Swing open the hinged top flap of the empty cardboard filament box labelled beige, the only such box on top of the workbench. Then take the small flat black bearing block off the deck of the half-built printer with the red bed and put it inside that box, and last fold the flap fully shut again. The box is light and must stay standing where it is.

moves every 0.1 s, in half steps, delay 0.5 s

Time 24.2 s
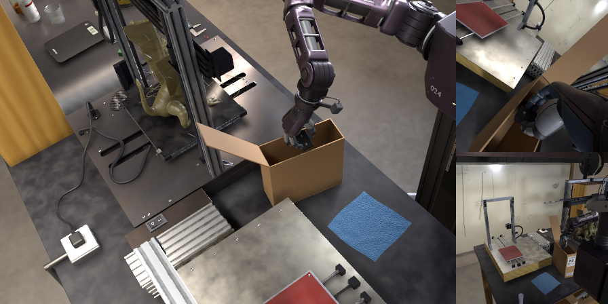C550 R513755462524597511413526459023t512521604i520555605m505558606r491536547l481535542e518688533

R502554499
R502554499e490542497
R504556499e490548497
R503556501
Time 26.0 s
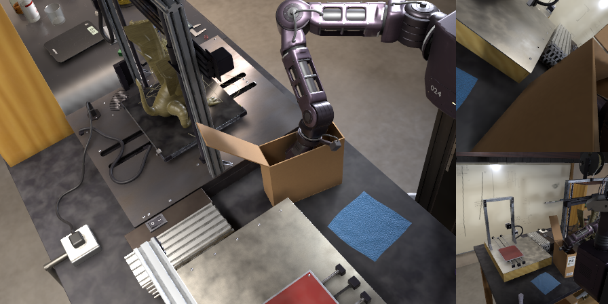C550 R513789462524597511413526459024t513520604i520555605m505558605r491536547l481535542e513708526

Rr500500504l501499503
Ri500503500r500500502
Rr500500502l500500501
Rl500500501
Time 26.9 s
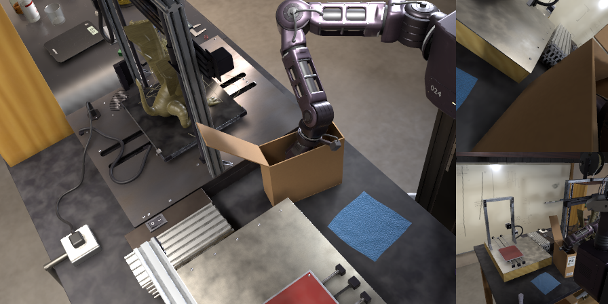C550 R513788462524597511413526459058t513504604i520574605m505575605r491534553l482533547e513708526

R502444499
R502434499
R502430499l500500501
R504426499
R504422499e512456515
R502418499e514454514
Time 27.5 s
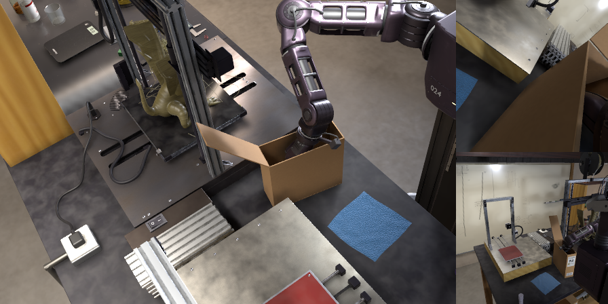C550 R513784462524597511412526459058t513504604i520575605m505575605r491534555l482533549e514705528

R502414499
R504410499
R495414485
R478424463e511450473
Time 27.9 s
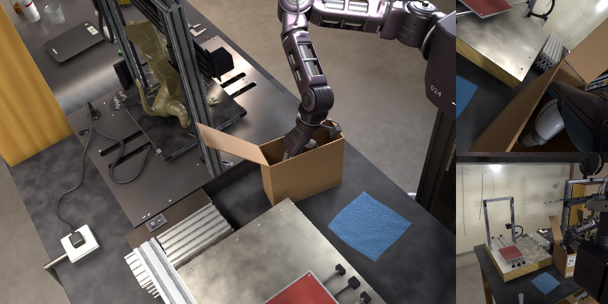C550 R513770462524597510412526459058t513504604i520575605m505575605r491534555l482533550e515697531

R459432440e510446445
R447434423e507456430
R440436415501504504500e505466420
R436438417500510506500e511462411
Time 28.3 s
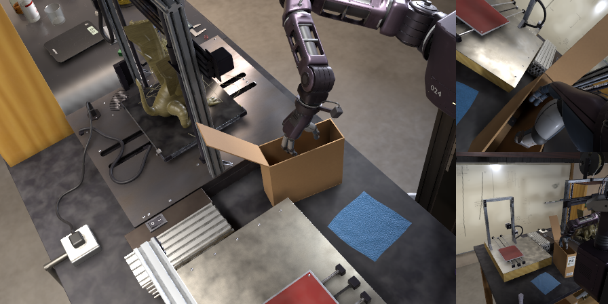C550 R513756462524597510412526459058t513504604i520575605m505575605r491534555l482533550e518691533

R431438421498520511500e516464409
R427438422495526517500
R422442426496530518500
R418446432497534520500
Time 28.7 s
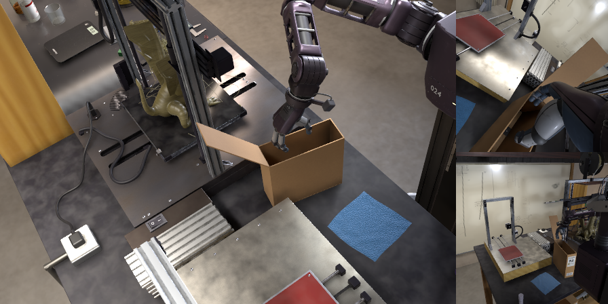C550 R506742452524597511413526459058t513504604i520575605m505575605r491534555l482533550e519682525

R410452445497534520500
R404458462497532520500
R409474496496528518500
R420494533497526516500
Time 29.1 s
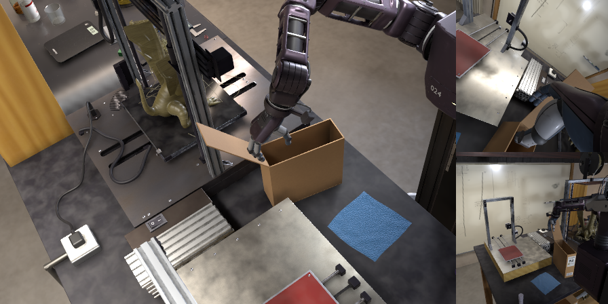C550 R490728434518598507406519471058t513504604i520575605m505575605r491534555l482533550e523676502

R444508558498520511500
R473518567499514509500
R495516551
R502508525
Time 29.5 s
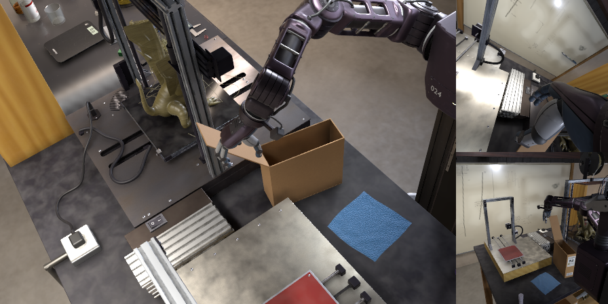C550 R472719424508600502401508492058t513504604i520575605m505575605r491534555l482533550e526680484

hold
hold
hold
R518484508
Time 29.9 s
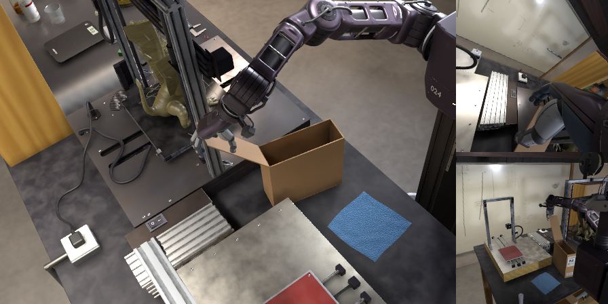C550 R462721435501600500400501504058t513504604i520575605m505575605r491534555l482533550e523680492

R535470515
R552458520e516454539
R565454521e525444540
R580452527500502500500e532436548
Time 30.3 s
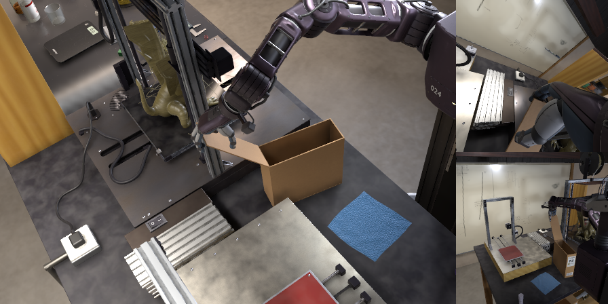C550 R462721436500600500400500504058t513504604i520575605m505575605r491534555l482533550e523680493

R593452533e543430555
R601460538e548432557
R606470541e548440557
R610484539499504498500e554444551
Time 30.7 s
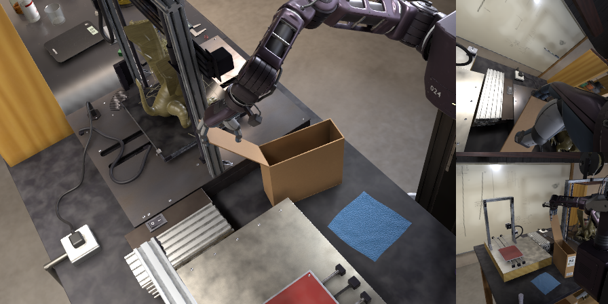C550 R467717439500600500400500504058t513504604i520575605m505575605r491534555l482533550e524675498

R611496537497510499500e556450544
R610508535495522498500e552458532
R607518532491530499500e544468520
R594530526491536499500e538474505
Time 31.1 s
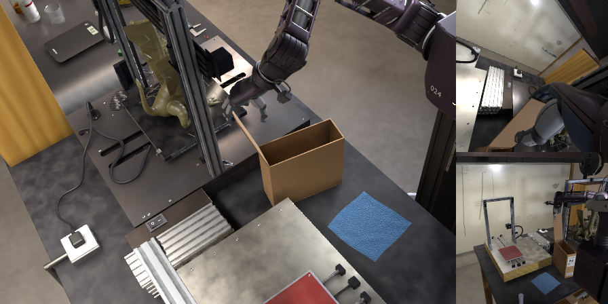C550 R483708445499600500400499505058t513504604i520575605m505575605r491534555l482533550e532661508

R584538521489538500500e534478494
R572542517489540498500
R565546515489540498500
R560552513489540500500
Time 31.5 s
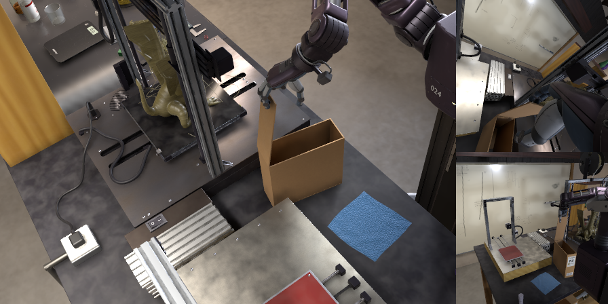C550 R504707453499600498401500512058t513504604i520575605m505575605r491534555l482533550e542652517

R555558512491538499500
R553566511489538500500
R548574510489538500500
R542586510489536500500
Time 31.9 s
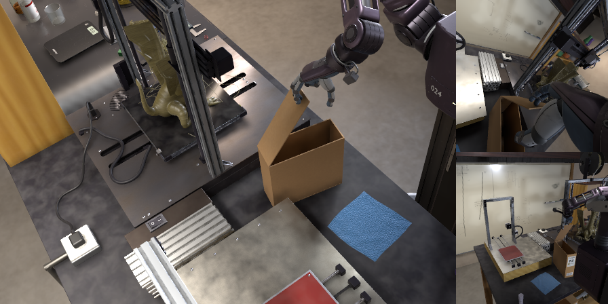C550 R521714457498599490407501536058t513504604i520575605m505575605r491534555l482533550e549647517

R537590508491530499500e463532439
R528584507493522498500e449544446
R518570504496512499500e445548458
R510556503497506499500e462538465
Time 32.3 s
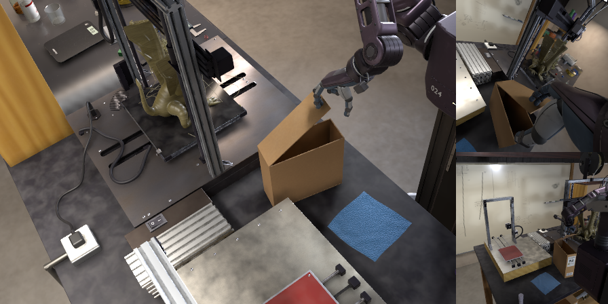C550 R532725460495599484419505559058t513504604i520575605m505575605r491534555l482533550e552645510

R509542501e477528470
R506530500
R506520500
R502514499
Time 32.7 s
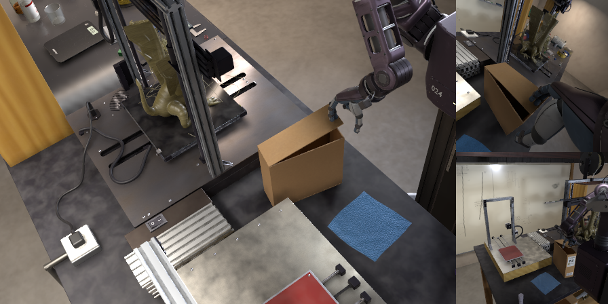C550 R539742462491597479433509574058t513504604i520575605m505575605r491534555l482533550e547650498

R502508499
R502506499
hold
R502502499
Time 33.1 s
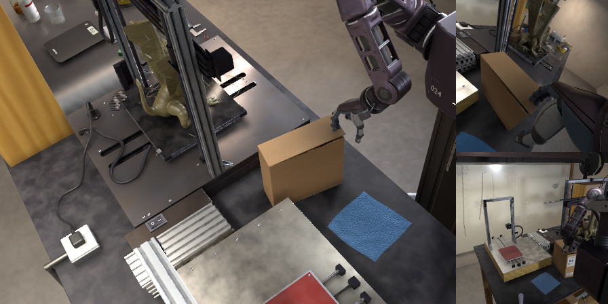C550 R540752462491597479435510576058t513504604i520575605m505575605r491534555l482533550e541657491

hold
hold
R504474499t500489500i500511500m500512500
R507446502t500485499i500513500m499519500
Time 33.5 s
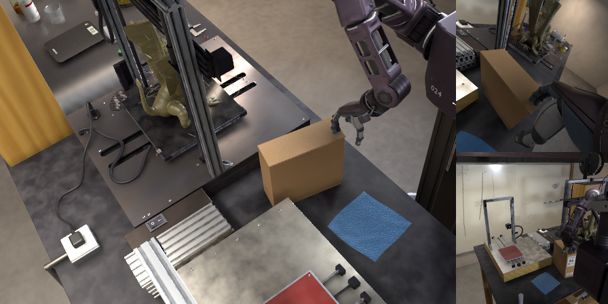C550 R540754462491597479435511576058t513504604i520575605m505575605r491534555l482533550e541658490

R515420512m500515500
R523410522i500505499m500505500
R533410533m500499500e548452580
R541420538e570448577
R542438540e567460567
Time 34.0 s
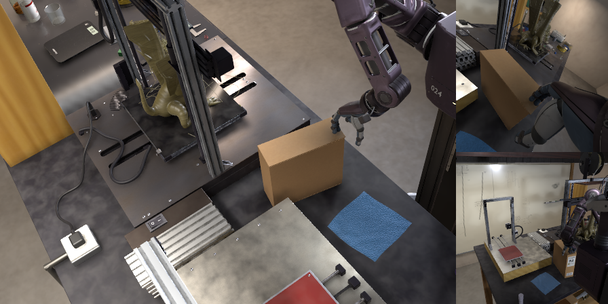C550 R540751462491597479435510576070t513498605i520581606m506581606r491534555l482533550e542655494

R537456533
R522478520
hold
hold
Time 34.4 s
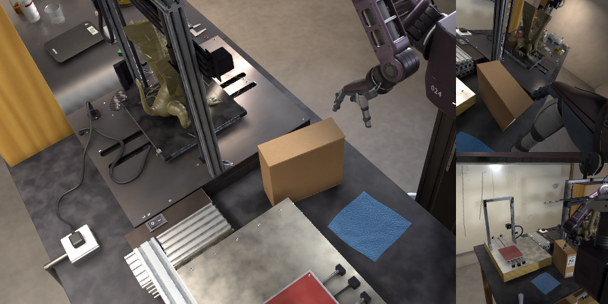C550 R544736466491597478435511576081t513489603i520589604m505591606r491534555l482533550e547649505

R501500496
hold
hold
hold
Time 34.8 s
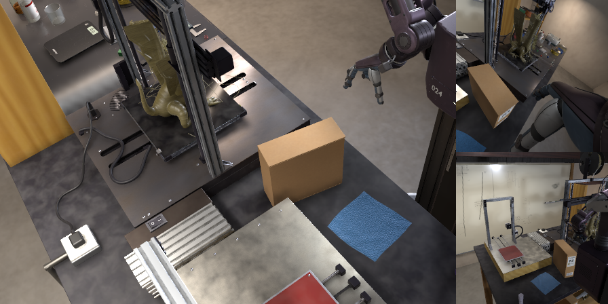C550 R551726473491597478435511575081t513489603i520589604m505590605r491534555l482533550e557643517

hold
hold
hold
hold
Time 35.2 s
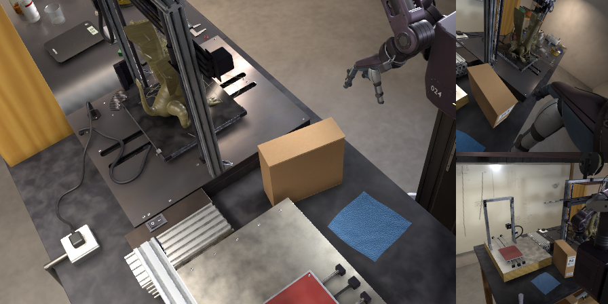C550 R551726473491597479435511576081t513489603i520589604m505590605r491534555l482533550e557643516

hold
hold
hold
hold
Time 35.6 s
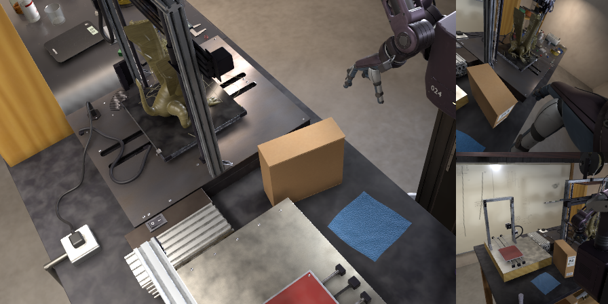C550 R551726473491597478435511576081t513489603i520589604m505590605r491534555l482533550e557643517

hold
hold
hold
hold
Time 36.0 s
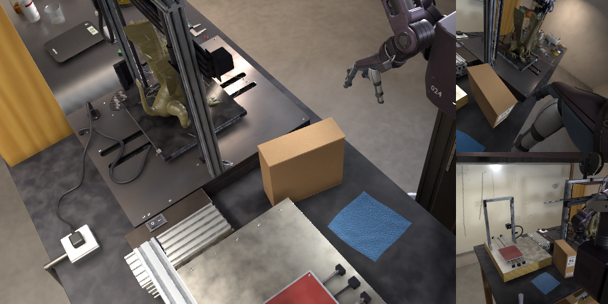C550 R551726473491597478435511576081t513489603i520589604m505590605r491534555l482533550e557643516

done
